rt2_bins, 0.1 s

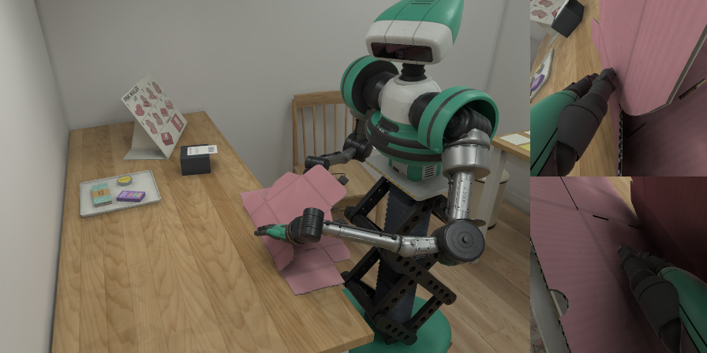R 358 -26 817, 17 12 -98, 75 63 21, 30, tips 55 104 74, 27 143 98, 4 154 101, -18 144 98, -39 120 88. L 489 132 869, 18 -11 -98, -2 99 -11, 28, tips 53 -105 72, 27 -144 97, 4 -153 102, -18 -145 97, -39 -121 88. Base. Camera 834 971 1605, -30 -83 -47, -94 35 -2

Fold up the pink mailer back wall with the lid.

0 128 128 128 128 128 128 214 128 128 128 128 128 128 128 128 129 128 128 128 128 128 128 132 126 132 115 136 128 161 129 130 130 128 128 128 128 128 128 128 128 128 128 128 128 128 128 128
